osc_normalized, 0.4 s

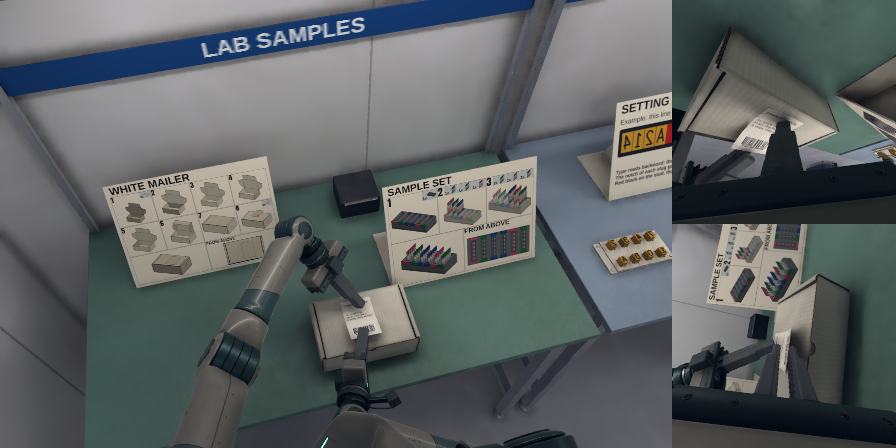R 504 -137 115, 85 -36 -39, -42 1 -91, 13. L 600 -150 102, -42 -49 -76, 76 -66 0, 0. Base. Camera 13 33 1292, 57 -13 -81, -24 -97 -2

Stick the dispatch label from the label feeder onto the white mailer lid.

[-0.069, 0.000, 0.020, 0.000, 0.000, 0.000, 0.79, 0.000, 0.000, 0.000, 0.000, 0.000, 0.000, 1.00, 0.000, 0.000, 0.000]
